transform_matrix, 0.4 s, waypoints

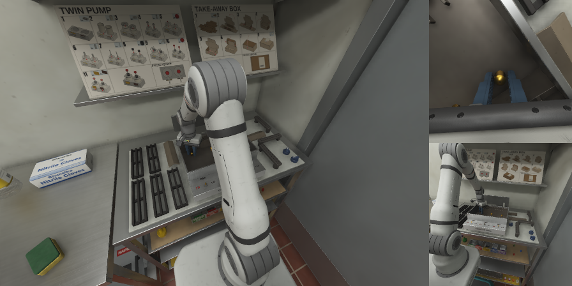R 553 44 961, 0 0 -100, 55 84 0, 23. Base. Camera 1 121 1542, 68 -25 -68, -35 -94 0
matrix: -0.838 0.545 -0.003 0.553 0.545 0.838 -0.001 0.044 0.002 -0.003 -1.000 0.961; gripper: 0.023
base: 0.000 0.000 0.000

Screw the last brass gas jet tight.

matrix: -0.906 -0.424 0.000 0.553 -0.424 0.906 -0.001 0.044 0.000 -0.001 -1.000 0.961
